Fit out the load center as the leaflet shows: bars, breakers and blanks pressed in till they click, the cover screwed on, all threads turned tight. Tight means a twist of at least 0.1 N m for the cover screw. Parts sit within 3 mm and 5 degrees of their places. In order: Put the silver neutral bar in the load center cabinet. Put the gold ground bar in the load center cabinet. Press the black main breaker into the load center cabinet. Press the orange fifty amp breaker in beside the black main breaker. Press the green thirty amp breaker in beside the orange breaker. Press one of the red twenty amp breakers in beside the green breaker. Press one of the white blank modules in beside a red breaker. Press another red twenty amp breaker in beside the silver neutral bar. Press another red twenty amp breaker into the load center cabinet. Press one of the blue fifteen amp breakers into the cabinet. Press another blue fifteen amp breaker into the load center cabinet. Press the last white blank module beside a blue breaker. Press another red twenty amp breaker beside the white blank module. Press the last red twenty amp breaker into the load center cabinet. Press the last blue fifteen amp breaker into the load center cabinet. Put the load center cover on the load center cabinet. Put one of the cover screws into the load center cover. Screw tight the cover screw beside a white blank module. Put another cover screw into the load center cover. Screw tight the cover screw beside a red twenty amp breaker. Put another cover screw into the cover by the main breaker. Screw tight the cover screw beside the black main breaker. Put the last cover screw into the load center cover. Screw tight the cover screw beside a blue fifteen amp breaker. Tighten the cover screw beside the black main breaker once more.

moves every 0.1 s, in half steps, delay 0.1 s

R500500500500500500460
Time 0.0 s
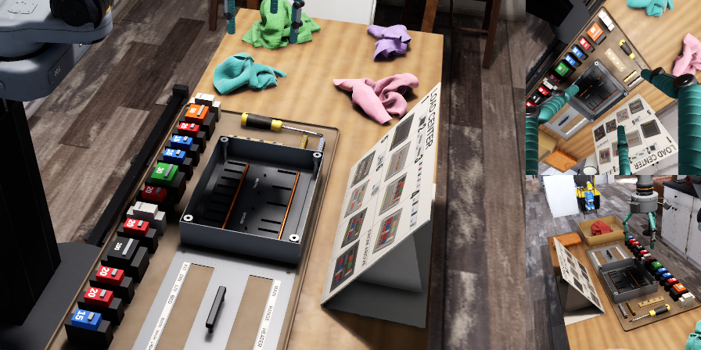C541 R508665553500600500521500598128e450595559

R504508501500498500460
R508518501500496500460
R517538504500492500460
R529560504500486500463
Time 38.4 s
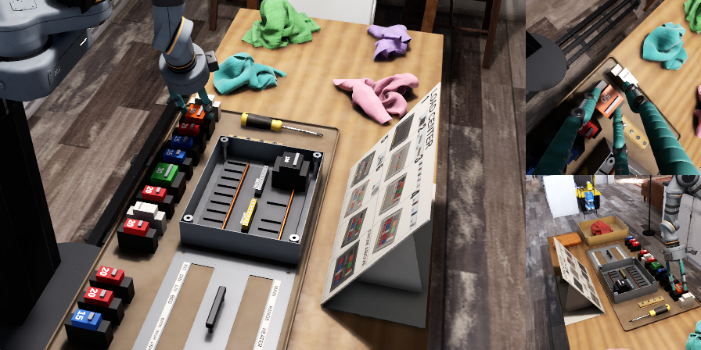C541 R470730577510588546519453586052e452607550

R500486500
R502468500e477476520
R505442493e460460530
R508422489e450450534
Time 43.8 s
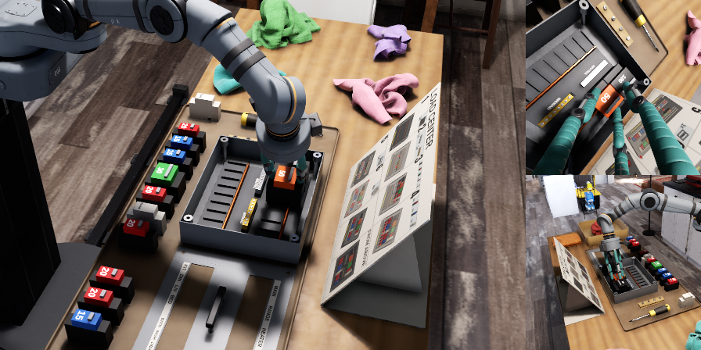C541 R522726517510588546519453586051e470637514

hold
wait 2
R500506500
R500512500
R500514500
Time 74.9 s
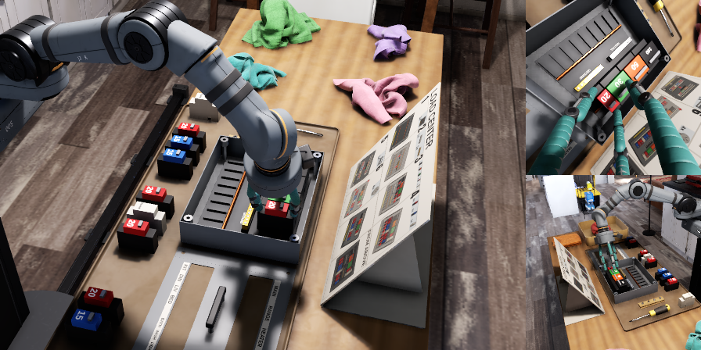C541 R516726494509588546518453586065e464631481

R498456500
R494448501500500500497
R478456501
R458474500
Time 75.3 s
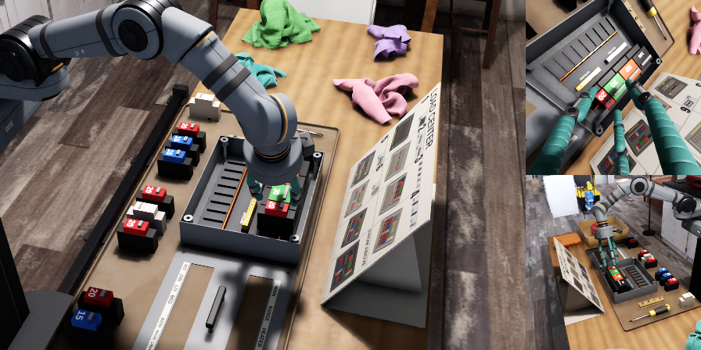C541 R515717494509588546518453587063e460623483

R429490500e463456510
R409498499
R397500501500500502500
R395500502
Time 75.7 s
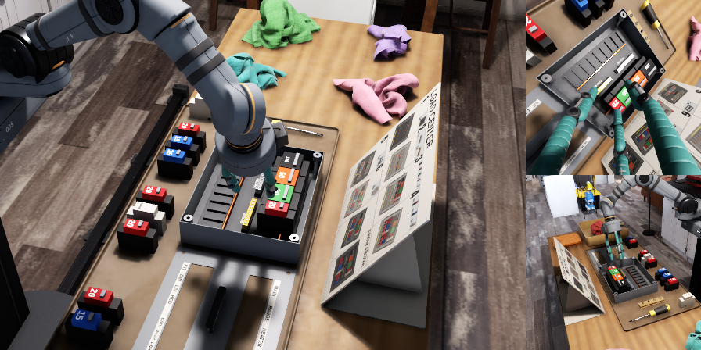C541 R502714494510588546518453586062e453615484

R393500500500500502500
R395500500
R395502500
R395504500
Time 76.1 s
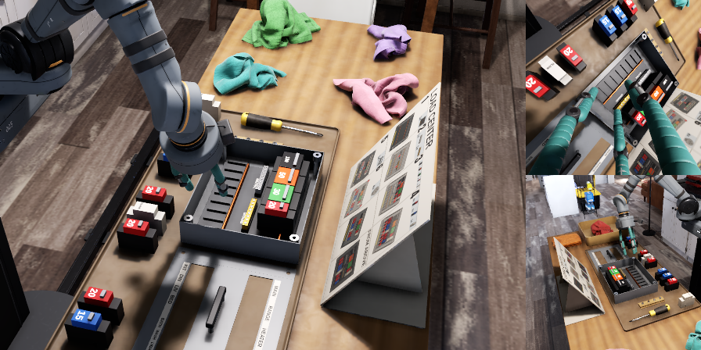C541 R479714494511588546518453586062e441605485

R403506500500500502500
R415508501
R431516500
R449520499
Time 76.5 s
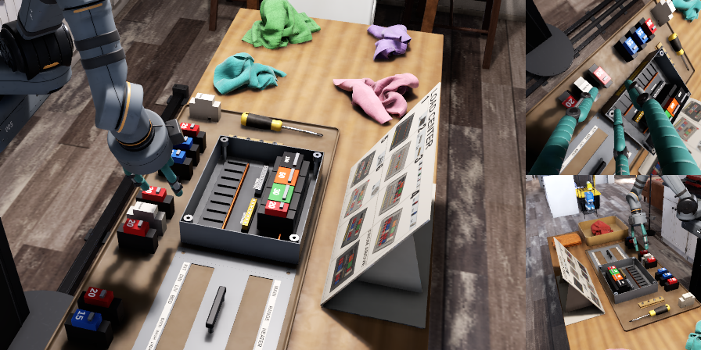C541 R456716494511588546519453586062e429600483

R471520498
R488518498
hold
hold
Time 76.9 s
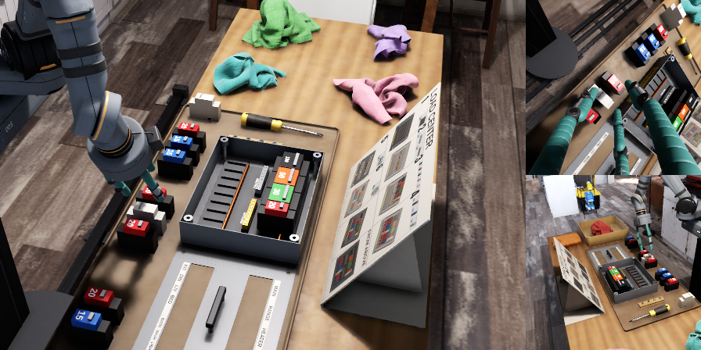C541 R451719494510588546519453586062e429601480

R500500500
hold
hold
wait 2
R500512502
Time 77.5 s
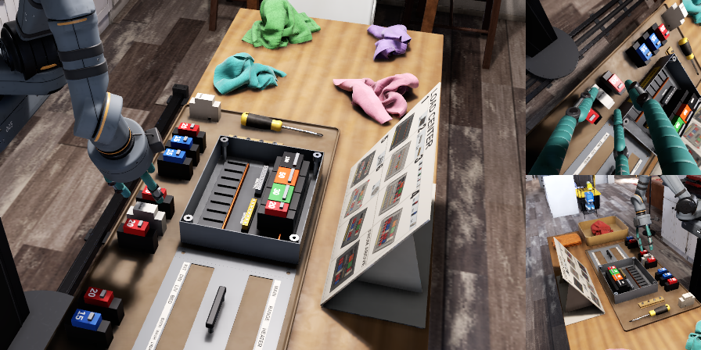C541 R451720493510588546519453586062e429601480

R500526502
R500538500
R498540500
R498532500
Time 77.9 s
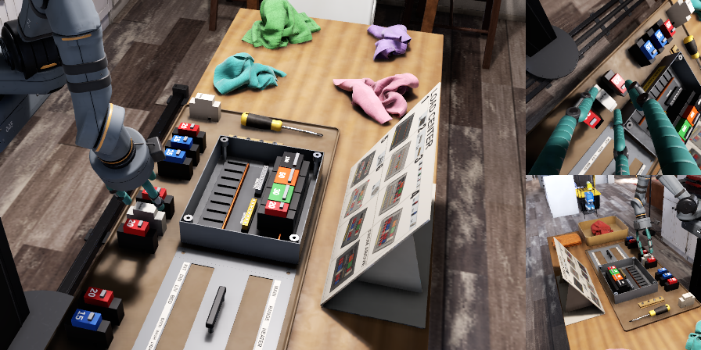C541 R451727494510588546519453586062e432606476

R500520500
hold
hold
R500500500
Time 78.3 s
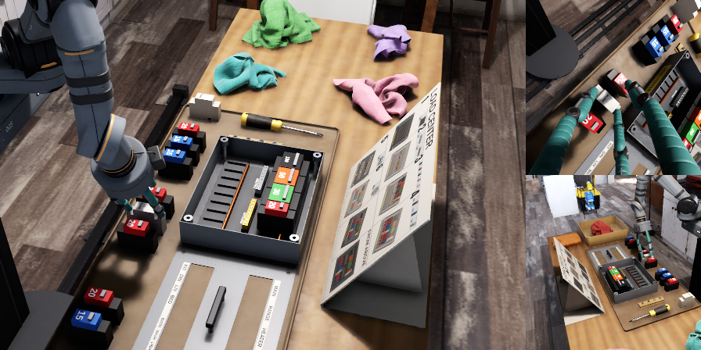C541 R451729494510588546518453586062e433608474

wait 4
R500500500500500500460
R500502500500500500460
R500502500500500500460
R500502500500500500460
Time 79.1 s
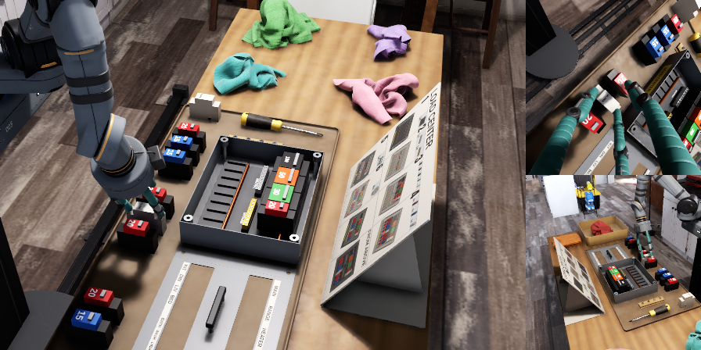C541 R451730494510588546519453586055e433608474

R500500500500500500460
R500500500500500500460
R500500500500500500460
R500498500
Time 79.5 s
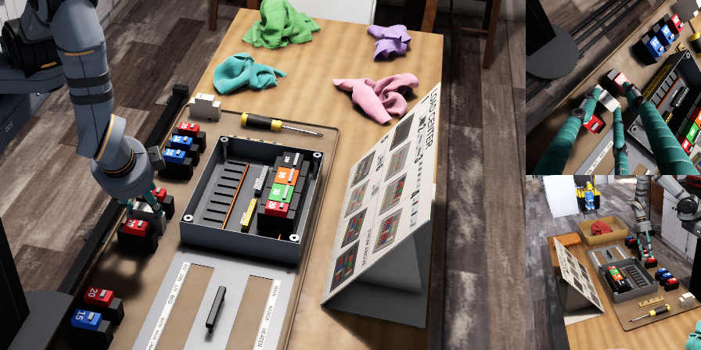C541 R451730494510588546519453586051e433608474

R500484500
R504466499
R512438498
R524418498
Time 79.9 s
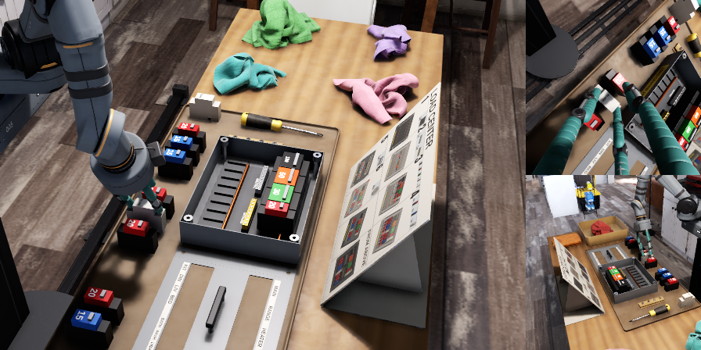C541 R451724494510588546519453586051e430603479

R548416495
R573428491
R595452488
R607474486
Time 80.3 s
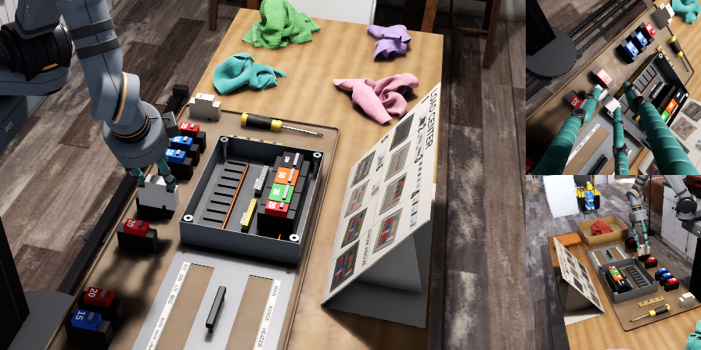C541 R463708492509589545519454587051e432598486

R613490485
R615498483
R615502485
R613506485
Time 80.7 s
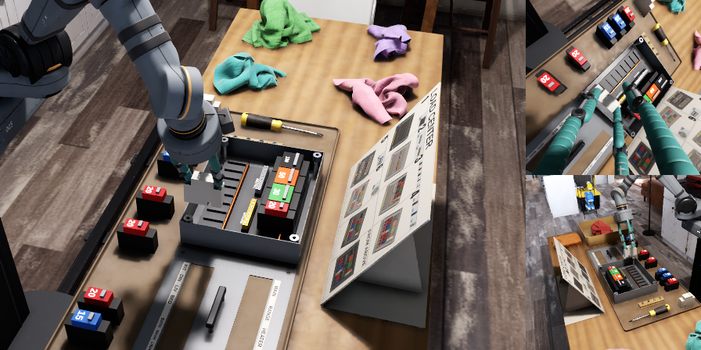C541 R487705489508588546519453586051e445607483

R603516487
R590526491501504496500
R574542493
R556554496
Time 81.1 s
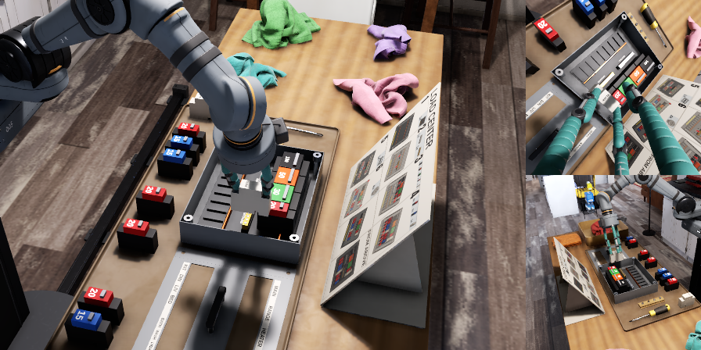C541 R508709487509588547520453586051e456620479

R536560501
R520556501
R510542502
R504526501
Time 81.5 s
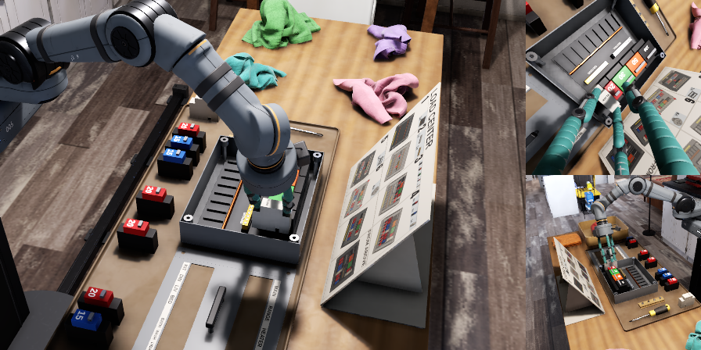C541 R514721487510588547520452586051e461629477

hold
R500504500
hold
hold
hold
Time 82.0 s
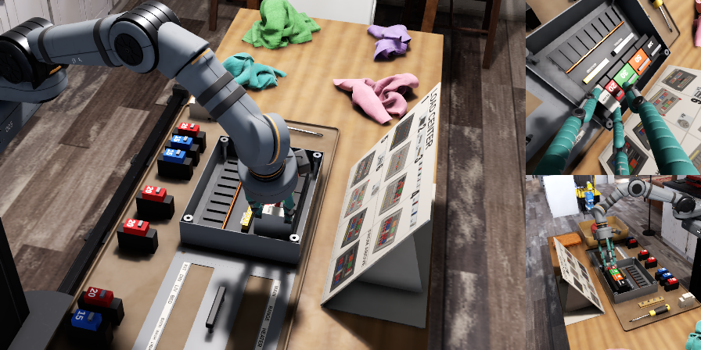C541 R515724487511588546519452586051e462630477

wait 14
R500502500500498500500
R500504502
R500506502
R500504500
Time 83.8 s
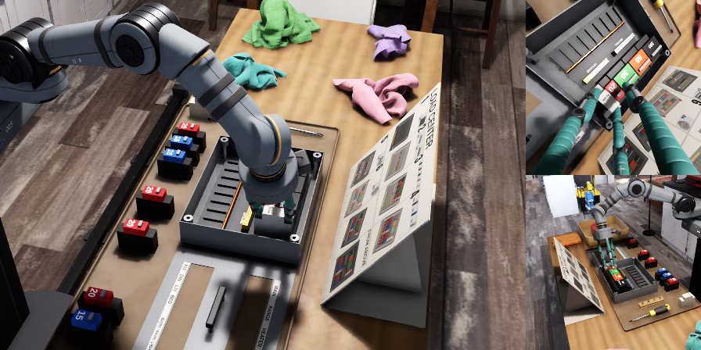C541 R515724487510588547519452586051e462630477

R500504498
R500504498
R500506500
hold
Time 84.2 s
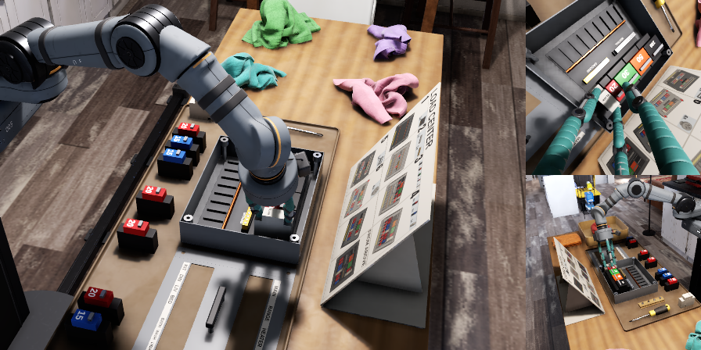C541 R515725487510588547519452586051e462631477

R500502500
R500502500
hold
hold
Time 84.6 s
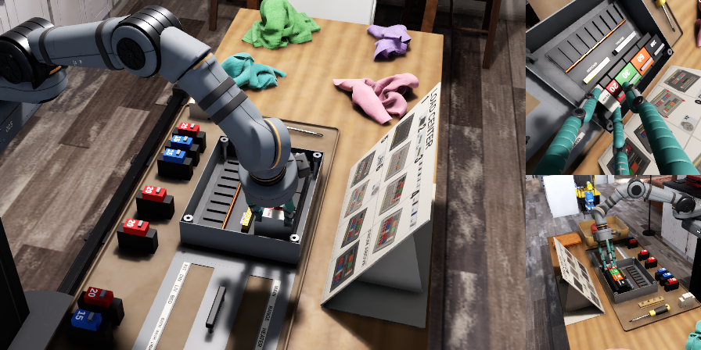C541 R515726487510588547519452586051e462631477

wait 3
R500506500
R500514500
R500516500
R500520500
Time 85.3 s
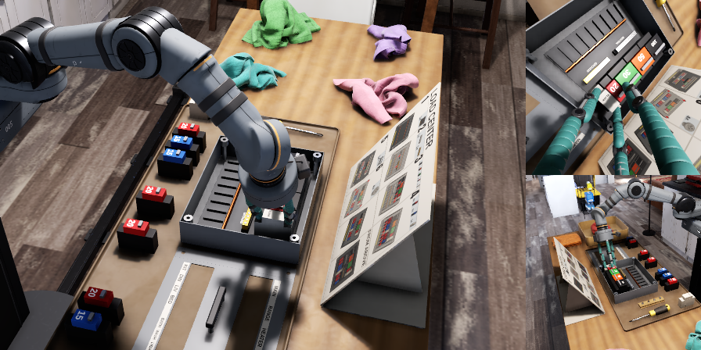C541 R515727487510588547519452586051e462632477

R500524500498498502500
R500526500
hold
hold
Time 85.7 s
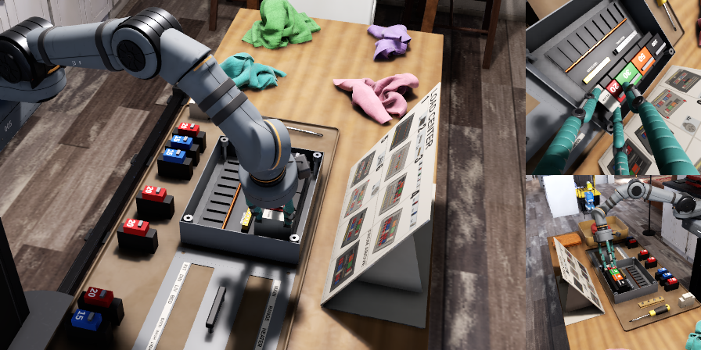C541 R515727487510588546519453586051e463633477

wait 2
R500512500
R500502500500500502514
R500498500
hold
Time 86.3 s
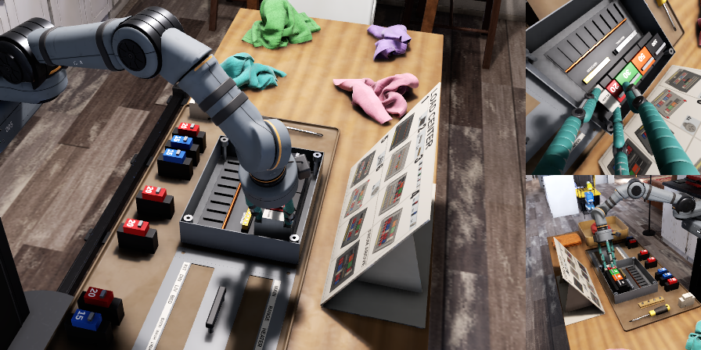C541 R515727487510588546519453586053e462632477

R500500500500498500500
R500500500
hold
hold
hold
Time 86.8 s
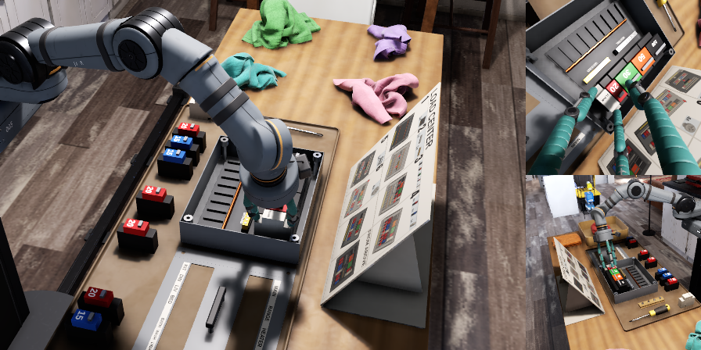C541 R515727487509588546519453586065e463632477

R500486500
R500472500
R498456500
R497446505500500500497
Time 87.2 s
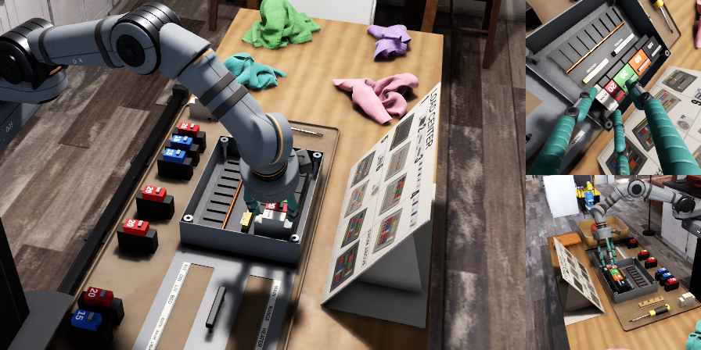C541 R515721487510588546519453586065e461629477

R487458522500500500497
R472478545e484460541
R457490567
R448496585
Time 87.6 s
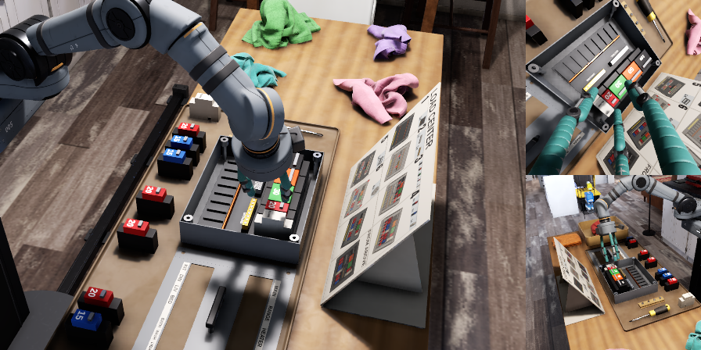C541 R511715494510588546519452586062e459622482

R442500587
R441500590
R441500590
R441500592
